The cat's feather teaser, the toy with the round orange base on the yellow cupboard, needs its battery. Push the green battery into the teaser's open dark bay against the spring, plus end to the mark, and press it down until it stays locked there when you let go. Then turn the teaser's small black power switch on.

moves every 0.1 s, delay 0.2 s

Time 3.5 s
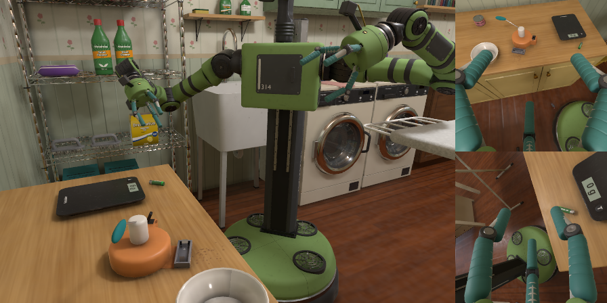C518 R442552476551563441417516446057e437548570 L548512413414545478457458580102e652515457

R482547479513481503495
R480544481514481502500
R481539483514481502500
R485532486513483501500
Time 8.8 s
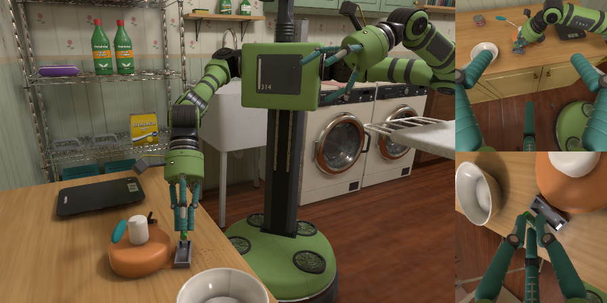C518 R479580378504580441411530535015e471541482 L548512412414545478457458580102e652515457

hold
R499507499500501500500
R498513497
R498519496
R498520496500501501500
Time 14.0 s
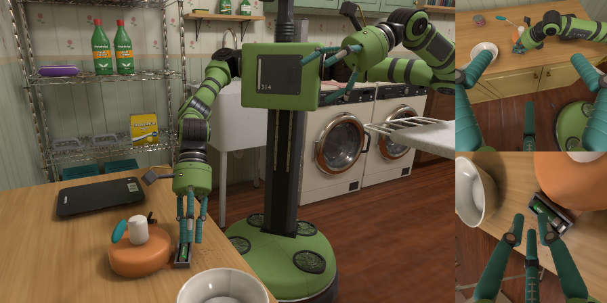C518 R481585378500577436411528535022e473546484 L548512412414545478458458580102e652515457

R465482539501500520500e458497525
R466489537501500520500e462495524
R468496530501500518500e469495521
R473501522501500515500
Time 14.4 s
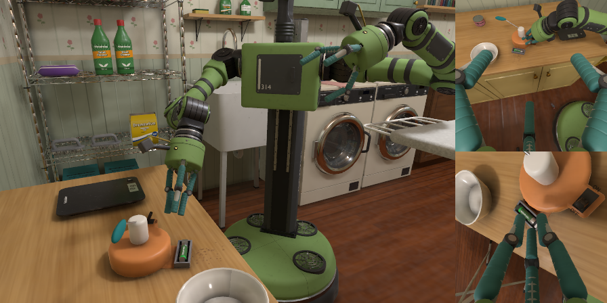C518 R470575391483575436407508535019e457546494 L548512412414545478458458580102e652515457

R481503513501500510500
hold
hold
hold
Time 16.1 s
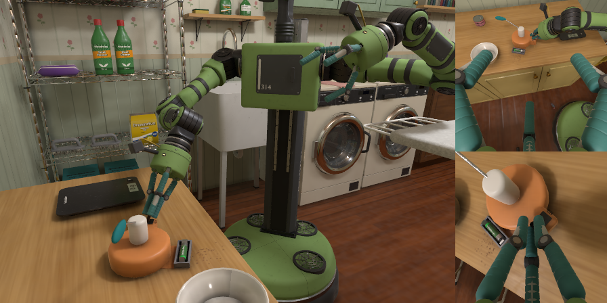C518 R459581393470572437407492535009e454547496 L548512413414545478458458580102e652515457

R496499499501500483500
R493499499501500473500
R491499499502500466500
R490500499502500462500
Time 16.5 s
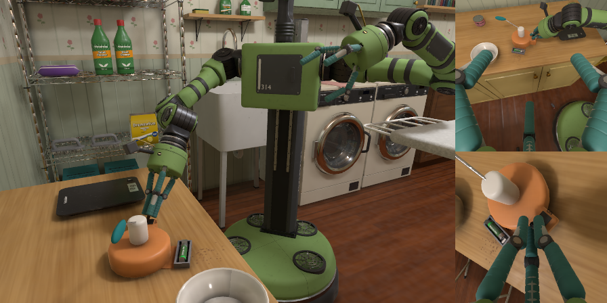C518 R458581393478575437406502535009e454546496 L548512413414545478458458580102e652515457

R490501499503500461500
R491502499502501463500
R491503499502501467500
R494503499502501474500
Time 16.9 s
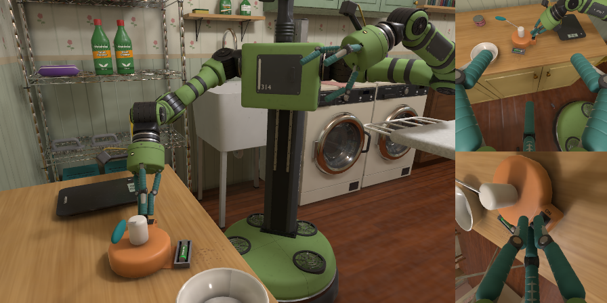C518 R455580393511579439415539535009e451544497 L548512413414545478458458580102e652515457

R496503500501500482510
R498502500501500490500
hold
hold
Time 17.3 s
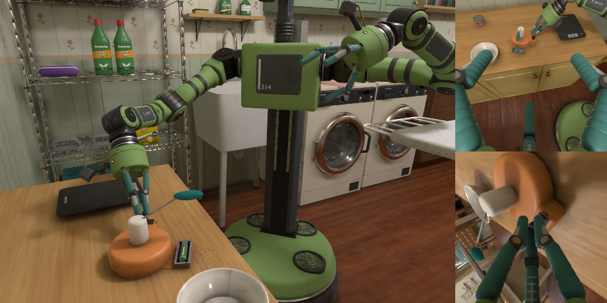C518 R453581393533573440429561536016e452542495 L548512413414545478457458580102e652515457

R499496502
R494480515501501502500
R489462531502502505512
R491446544505503511500
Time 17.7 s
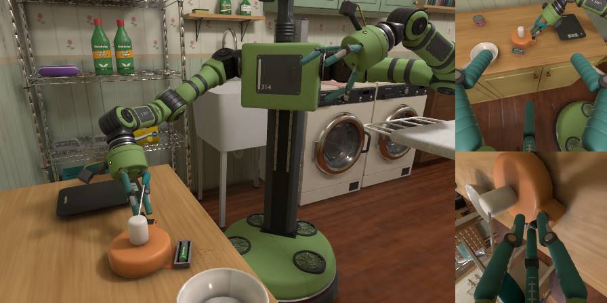C518 R453581393535572440431563536019e453542494 L548512412414545478458458580102e652515457

R498440549508504517535
R507443546510505522500e476480518
R514450541511506524532
R517459533510506524500
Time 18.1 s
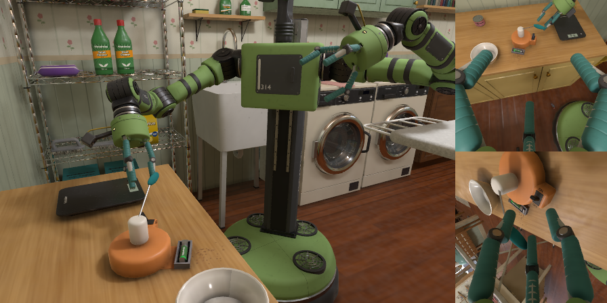C518 R451564406523579444425552541054e443541504 L547512413414545478458458580102e652515457

R517466527510506522537
R516473520508505519500
R514479515507504516500
R509487509505503511500
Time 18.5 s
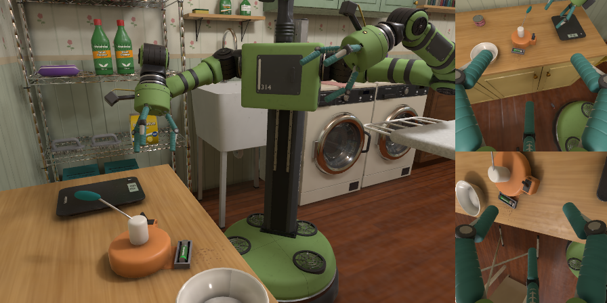C518 R456551417498588452418526551098e439534505 L547512413414545478458458580102e652516456

hold
hold
hold
hold
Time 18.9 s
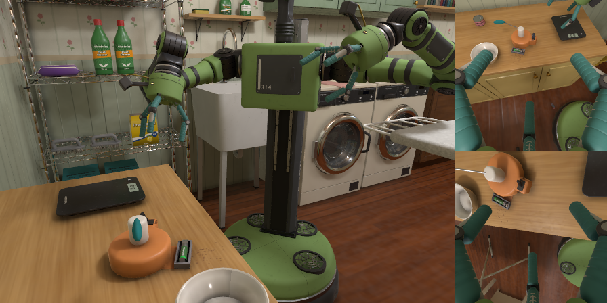C518 R459547420486589457417514555101e441529501 L548512413414545478458458580102e652515456

hold
hold
hold
hold
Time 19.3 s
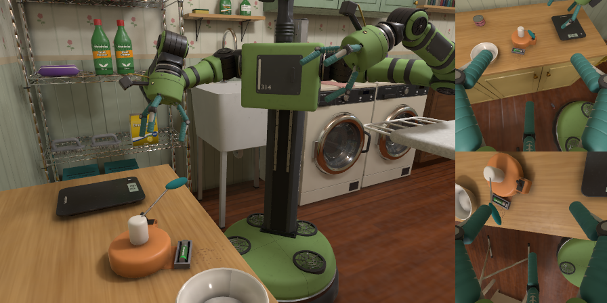C518 R459547420486589457417513555101e441529500 L548512413414545478458458580102e652515457

hold
hold
hold
hold
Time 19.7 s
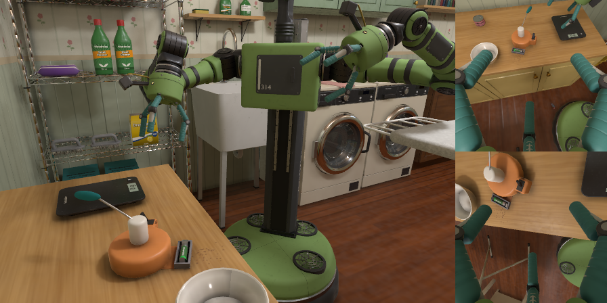C518 R459547420486589457417513555101e441529500 L548512413414545478458458580102e652515457

hold
hold
hold
hold
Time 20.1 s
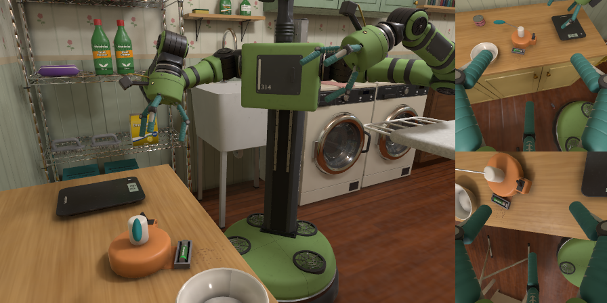C518 R459547420486589457417514555101e441529500 L548512413414545478458458580102e652515457

hold
hold
hold
hold
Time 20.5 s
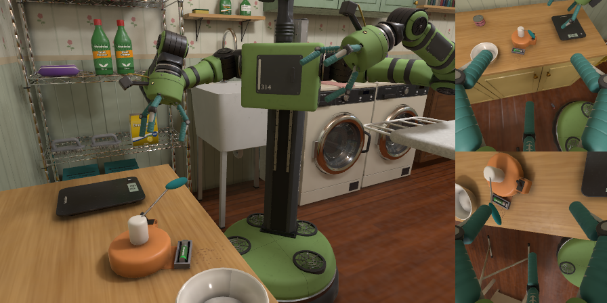C518 R459547420486589457417514555101e441529500 L548512413414545478458458580102e652515457

hold
hold
hold
hold
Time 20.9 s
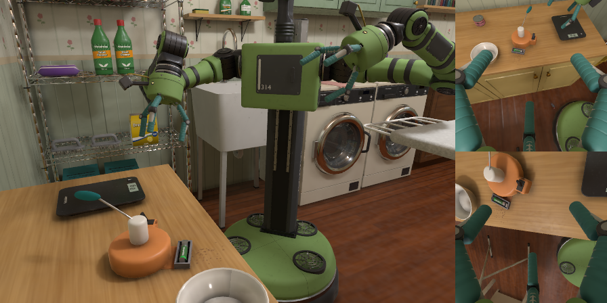C518 R459547420486589457417514555101e441529500 L548512413414545478458458580102e652515457

hold
hold
hold
hold
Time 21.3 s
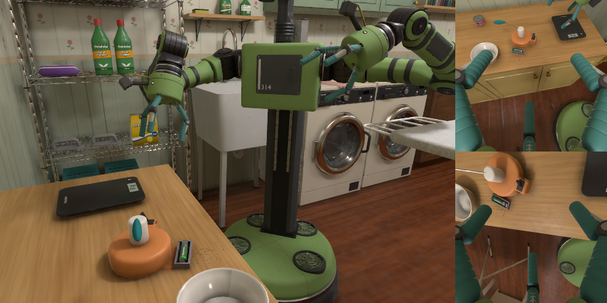C518 R459547420486589457417513555101e441529500 L548512413414545478458458580102e652515457

hold
hold
hold
hold
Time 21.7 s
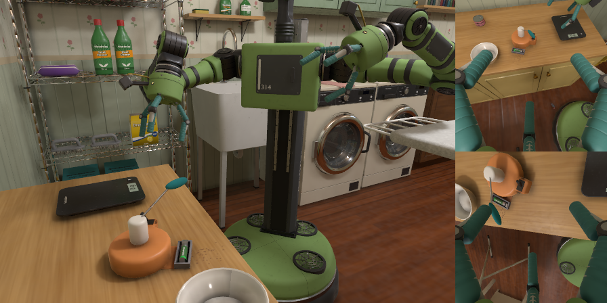C518 R459547420486589457417514555101e441529500 L548512413414545478458458580102e652515457

hold
hold
hold
hold
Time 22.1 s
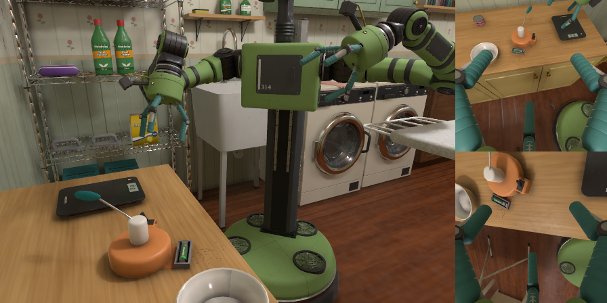C518 R459547420486589457417514555101e441529500 L548512413414545478458458580102e652515457

hold
hold
hold
hold
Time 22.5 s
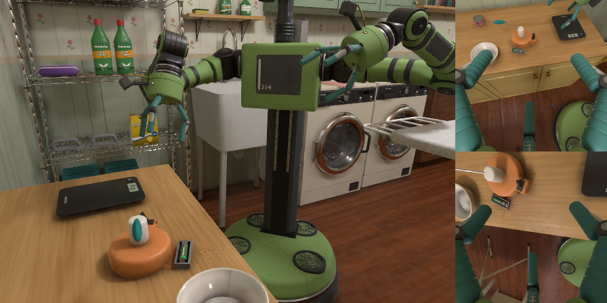C518 R459547420486589457417514555101e441529500 L548512413414545478458458580102e652515457

hold
hold
hold
hold
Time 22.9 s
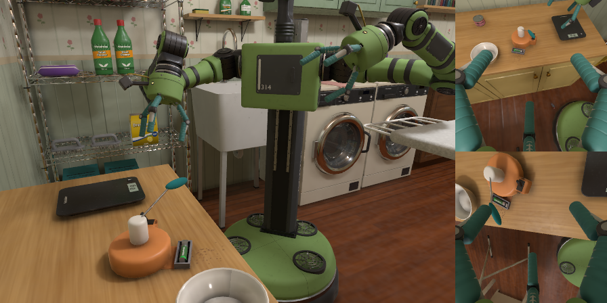C518 R459547420486589457417514555101e441529500 L548512413414545478458458580102e652515457

hold
hold
hold
hold
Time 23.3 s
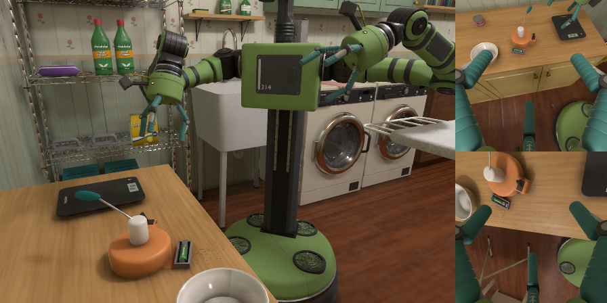C518 R459547420486589457417514555101e441529500 L548512413414545478458458580102e652515457

hold
hold
hold
hold
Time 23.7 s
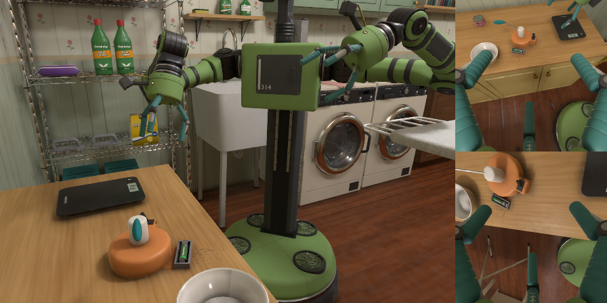C518 R459547420486589457417514555101e441529500 L548512413414545478458458580102e652515457

hold
hold
hold
hold
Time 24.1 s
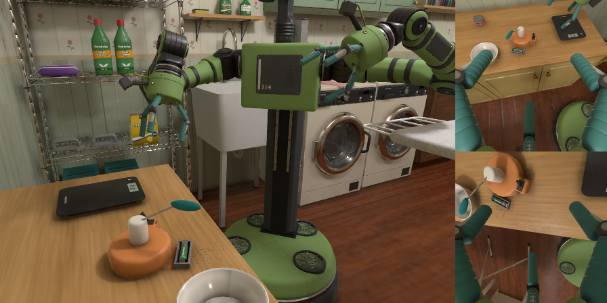C518 R459547420486589457417514555101e441529500 L548512413414545478458458580102e652515457

done
